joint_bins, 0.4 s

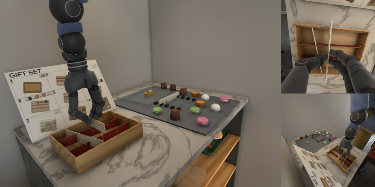R joints -12 134 -40 125 -28 12 -96, 382 -703 963, -5 -3 -100, -81 -58 6, 0, tips 0 -10 176, 15 9 178, -15 8 178. Torso joints 728. Base. Camera 308 -107 1225, -18 -94 -30, -98 21 -6

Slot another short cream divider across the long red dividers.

137 128 110 128 133 127 117 0 128 128 128 128 128 128 128 128 128 128 128 128 128
